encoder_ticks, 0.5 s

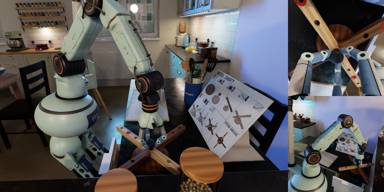R joints 31 35 102 7 36 155, 413 -266 98, 1 0 -100, -98 20 -1, 29, tips 0 -22 145, 23 7 145, -15 16 144. Torso joints 275. Base. Camera 462 -783 527, -12 91 -40, 99 12 -3
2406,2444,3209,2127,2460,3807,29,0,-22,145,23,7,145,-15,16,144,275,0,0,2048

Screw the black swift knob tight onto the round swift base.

2408,2443,3208,2129,2466,3813,39,0,-28,145,28,10,145,-20,18,145,275,0,0,2048
